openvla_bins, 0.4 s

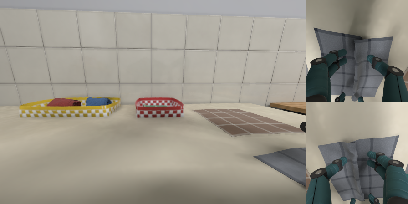R 431 91 133, 1 98 20, 1 20 -98, 46, tips 0 -32 145, 12 32 147, -12 31 147. L 266 95 121, 0 98 21, -13 -21 97, 48, tips 0 33 146, 12 -32 147, -12 -31 147. Base. Head -3 12. Camera 933, 0 -98 -21

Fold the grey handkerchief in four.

128 128 128 128 128 128 72 128 130 127 128 127 127 128 127 127 128 128 128 128 128 128 64 128 124 126 128 131 127 128 131 127 128 128 128 128 128
